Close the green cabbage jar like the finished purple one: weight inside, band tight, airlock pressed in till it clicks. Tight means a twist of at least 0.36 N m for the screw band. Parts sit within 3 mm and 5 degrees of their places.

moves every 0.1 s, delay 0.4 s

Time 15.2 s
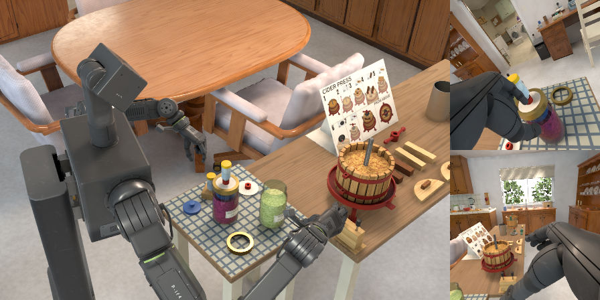C539 R558751493491562578590471533080t513490603i518589604m503590605r489590602l476588586e489776421 L472803603509597476412519544021t513484605i513437605m505464562r492466556l483467550e376768615

L493544499512519500500
L494544499512518501500
L495542499510514501500
L496538499507510500500
L497526499504505500500
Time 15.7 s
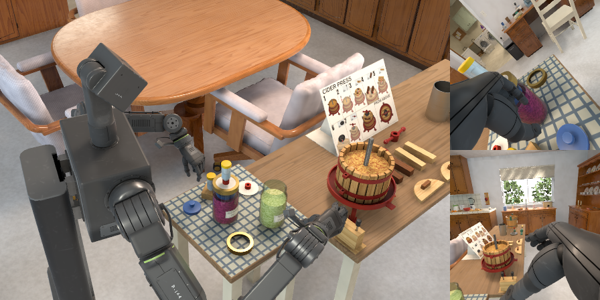C539 R558751493491562578590471533080t513490603i518589604m503590605r489590602l476588586e489776421 L469823603504600493429508570021t513484605i513437605m505464562r492466556l483467550e381772614

hold
L499503500
hold
hold
hold
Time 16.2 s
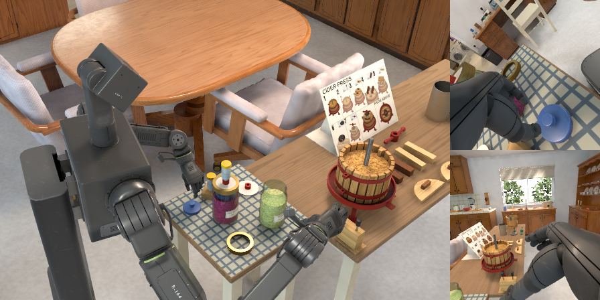C539 R558751493491562578590471533080t513490603i518589604m503590605r489590602l476588586e489776421 L467840603503600504443498582021t513484605i513437605m505464562r492466556l483467550e384777611

hold
hold
L498499500
hold
hold
L499499499
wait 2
L499511500
L498522500
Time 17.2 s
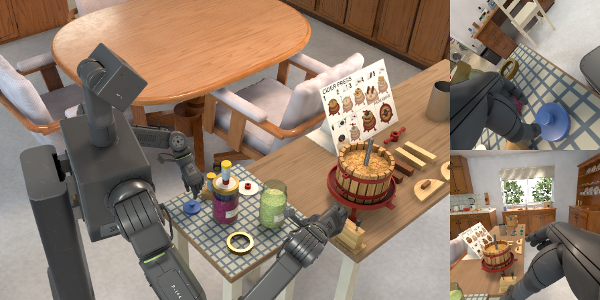C539 R558751493491562578590471533080t513490603i518589604m503590605r489590602l476588586e489776421 L467840603503600504443498582021t513484605i513437605m505464562r492466556l483467550e384777611

L499528499
L499525499t500498500i500502500
L499518499t500496499
L499512500t501491498i501507499m500500498r500500498l500500498
Lt500499500i500499500m500499500r500500499l500500499
Lt500497500i500503500m500500499
